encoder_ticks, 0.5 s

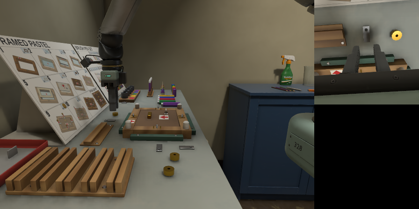R joints 15 53 -28 81 28 53 128, 552 -331 53, 0 0 -100, 1 -100 0, 25. Torso joints 513. Base. Camera 392 326 219, 2 -97 -23, -100 -2 0
2224,2648,1727,2973,2366,2654,3505,25,513,0,0,2048

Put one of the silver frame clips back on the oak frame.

2225,2661,1729,2969,2373,2645,3513,25,513,0,0,2048
